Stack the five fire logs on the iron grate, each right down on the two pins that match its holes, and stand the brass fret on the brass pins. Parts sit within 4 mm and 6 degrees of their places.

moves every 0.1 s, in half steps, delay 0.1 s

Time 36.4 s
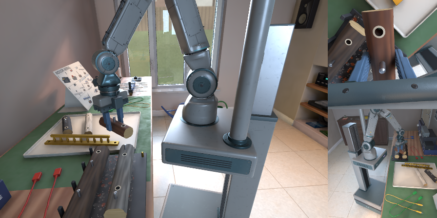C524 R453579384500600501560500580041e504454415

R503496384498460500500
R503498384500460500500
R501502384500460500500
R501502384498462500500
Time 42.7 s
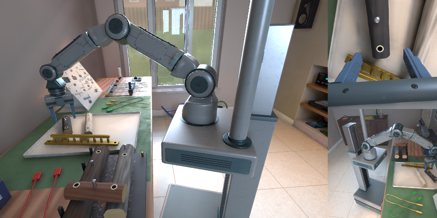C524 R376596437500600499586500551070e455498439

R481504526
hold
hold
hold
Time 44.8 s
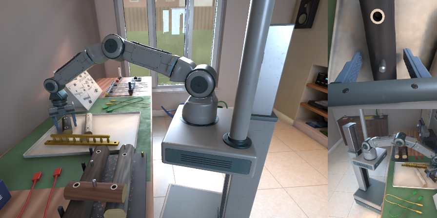C524 R370612445500600500587500549056e449514441

R500498502500500500460
hold
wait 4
R500480500
R502458498
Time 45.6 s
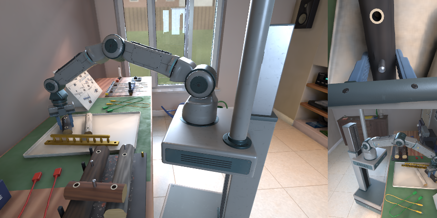C524 R370612445500600500587500549041e449514442

R515434487500498500500
R531424471500494500500
R549428453500482500500
R560440442500470500500
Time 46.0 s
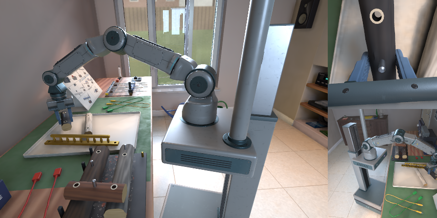C524 R372602443500600500586500551041e452505441

R562460442500462500500e541430494
R558468445500462498500e539444496
R555476447500460498500e535452495
R555478449500460500500
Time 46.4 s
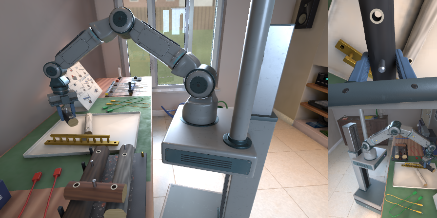C524 R384592432500600500572500569041e461490439

R555480449500460500500
R555480449500460500500
R555482447500460498500
R555482447500460500500
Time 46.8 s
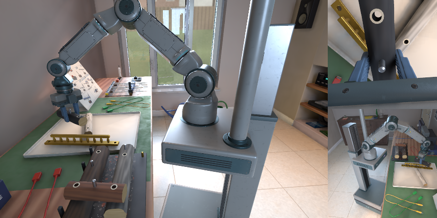C524 R395588422500600500551500586041e467481437

R555484447500460500500
R555484447500460500500
R555486447500460498500
R555488447500460498500e527476493
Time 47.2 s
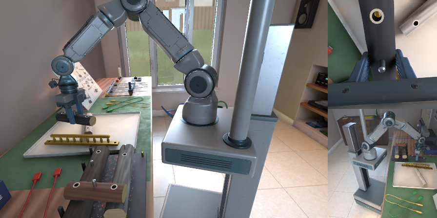C524 R406585411499600500525500597041e474474434

R557490447500460500500e525478494
R557490447500460500500
R557490447500460500500
R555492447500460500500
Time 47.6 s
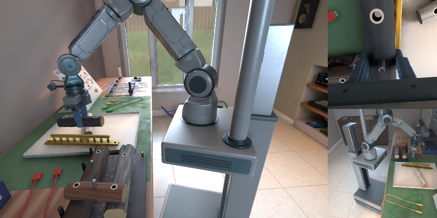C524 R418583400500600500497500600041e479469432

R555494447500460500500
R556496445500460500500
R558498445500460498500
R558498445500460498500
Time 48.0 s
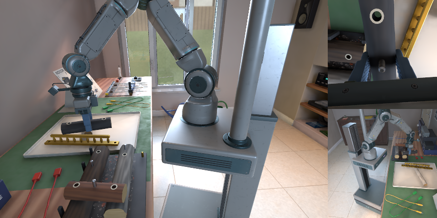C524 R429581390499600500469500595041e483465429

R557498447498460500500
R558498445498462500500
R562498442500466500500
R567498436500470500500e509494475
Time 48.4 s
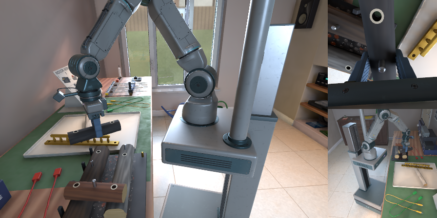C524 R440581379500600500445500583041e486463425

R558498443500480500500
R544498460500490500500
R524500478
hold
